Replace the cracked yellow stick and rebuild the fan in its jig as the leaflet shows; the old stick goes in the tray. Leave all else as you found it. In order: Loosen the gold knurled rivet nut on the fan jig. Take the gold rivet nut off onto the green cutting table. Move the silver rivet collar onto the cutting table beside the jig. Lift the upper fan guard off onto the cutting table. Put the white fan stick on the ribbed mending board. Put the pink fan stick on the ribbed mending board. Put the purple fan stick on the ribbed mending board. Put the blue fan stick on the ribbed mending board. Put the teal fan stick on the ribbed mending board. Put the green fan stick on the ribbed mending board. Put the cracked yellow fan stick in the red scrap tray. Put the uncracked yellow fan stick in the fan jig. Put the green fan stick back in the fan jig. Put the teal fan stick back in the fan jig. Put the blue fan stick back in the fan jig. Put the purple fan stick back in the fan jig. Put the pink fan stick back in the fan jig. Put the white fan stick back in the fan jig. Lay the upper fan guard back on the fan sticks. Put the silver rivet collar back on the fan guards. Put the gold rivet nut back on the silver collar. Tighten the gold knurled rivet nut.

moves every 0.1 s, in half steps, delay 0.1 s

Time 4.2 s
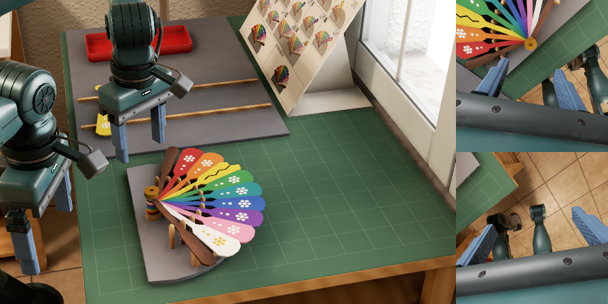C535 R445655420500600501485501401110e406613357 L466664483500600500420500440056e445611556

L500500500500602500500
L500500500500602500500
L500500500501602501500e503510500
L500500500501600501500
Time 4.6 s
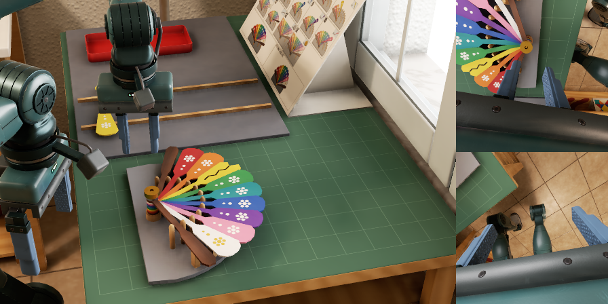C535 R445655420500600501485501401110e406613357 L466664483500600500400500504034e446613556

L500502500500600500500
L500500500500600500500e501508501
L500500500500602500500
L499500499501600501500
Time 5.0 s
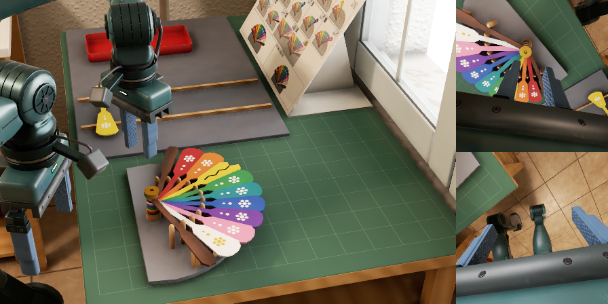C535 R445655420500600501485501401110e406613357 L466664484500600500438500579034e446616556

L500500500501600501500e501506499
L501502499500594500500
L503514500500558500500
L506530500500522500500
